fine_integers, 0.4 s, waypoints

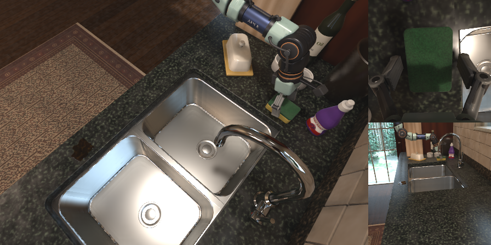R 498 -24 241, 35 -3 -94, -9 -100 0, 83. Base. Camera 462 -518 836, -27 33 -90, 75 66 2
49834,-2386,24114,30733,-1351,5565,8268,0,0,0

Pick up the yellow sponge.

49842,-2386,24130,30731,-1352,5574,4499,0,0,0
